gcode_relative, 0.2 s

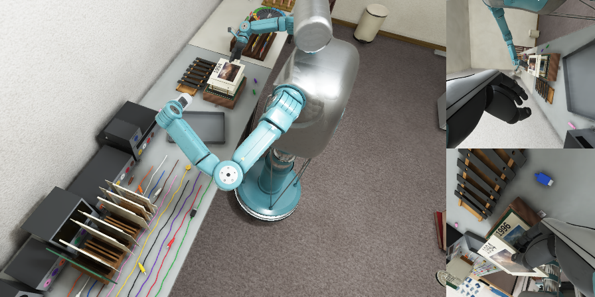R 479 -243 147, -8 100 4, -5 3 -100, 1, tips 15 38 124, 23 53 125, 6 54 125. L 467 294 302, 61 -32 -73, 25 95 -21, 15, tips 15 -32 124, 24 -62 125, 6 -62 125. Base. Camera -7 897 1110, 22 -51 -83, -89 -46 5

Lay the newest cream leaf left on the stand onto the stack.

T1 G91 G1 X0.1 Y0.0 Z-4.0 A0.4 B0.0 C0.0 S0.0
T2 G91 G1 X0.0 Y0.0 Z0.0 A0.0 B0.0 C0.0 S14.8
